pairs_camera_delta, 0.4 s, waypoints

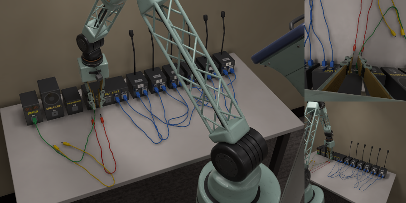R -254 7 1878, -1 75 66, -95 20 -24, 19. Base. Camera 1317, 0 -76 -65

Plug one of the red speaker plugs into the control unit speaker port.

position x=+15 y=+11 z=-8 rotation rx=-0.5 ry=+1.7 rz=+1.0 | base forward=+0 left=+0 turn_left=+0.0
